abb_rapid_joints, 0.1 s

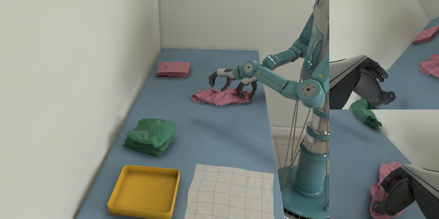R joints 12 18 -49 101 -10 -63 48, 406 -76 48, 7 1 -100, 99 14 7, 41, tips 15 19 124, 21 75 125, 4 74 125. L joints 35 34 -47 99 20 -44 33, 559 128 201, 33 -18 -93, -87 33 -37, 37, tips 15 -21 124, 21 -73 125, 4 -73 125. Torso joints 432. Base. Camera 527 1619 966, 17 -84 -52, -98 -18 -4
T_ROB_R: MoveAbsJ [12.1,18.4,-48.7,101.1,-9.8,-63.3,47.7], vmax, fine, tool0;
T_ROB_R: g_MoveTo 40.9;
T_ROB_R: Set_thumb [15.1,18.6,124.5];
T_ROB_R: Set_index [21.3,74.8,125.3];
T_ROB_R: Set_middle [4.1,74.3,125.5];
T_ROB_L: MoveAbsJ [35.3,33.5,-46.6,99.4,20.3,-43.9,33.1], vmax, fine, tool0;
T_ROB_L: g_MoveTo 36.8;
T_ROB_L: Set_thumb [14.7,-21.2,124.4];
T_ROB_L: Set_index [20.7,-73.2,125.4];
T_ROB_L: Set_middle [4.2,-72.8,125.3];
Set_torso [432.4];
Set_base [0.0,0.0,0.0];

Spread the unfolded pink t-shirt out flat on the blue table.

T_ROB_R: MoveAbsJ [12.2,18.4,-48.7,101.4,-9.7,-63.6,47.6], vmax, fine, tool0;
T_ROB_R: g_MoveTo 39.7;
T_ROB_R: Set_thumb [15.1,19.1,124.6];
T_ROB_R: Set_index [21.2,74.4,125.4];
T_ROB_R: Set_middle [4.1,74.2,125.4];
T_ROB_L: Set_index [20.9,-73.3,124.8];
T_ROB_L: Set_middle [4.3,-72.7,125.3];
